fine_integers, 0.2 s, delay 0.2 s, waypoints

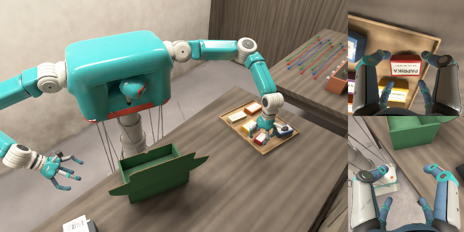R 297 -295 871, 18 69 -71, 57 -65 -49, 91, tips 0 -52 123, 53 0 123, 0 53 123, -53 0 123. L 388 562 824, 1 0 -100, 93 -37 1, 81, tips 0 47 123, 47 0 123, 0 -47 123, -47 0 123. Base. Camera 954 -121 1676, -69 27 -67, 38 92 -2
29704,-29509,87075,-23226,-6554,-5047,9149,0,-5231,12274,5258,0,12322,0,5258,12307,-5283,0,12315,38811,56189,82384,26003,17551,221,8113,0,4728,12289,4689,0,12302,0,-4725,12305,-4727,0,12321,0,0,0

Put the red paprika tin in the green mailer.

29693,-29536,87087,-23244,-6603,-5011,9151,0,-5248,12272,5310,0,12318,0,5293,12305,-5317,0,12313,38791,56307,80582,26005,17474,161,8113,0,4665,12289,4722,0,12303,0,-4695,12306,-4697,0,12323,-65,0,2
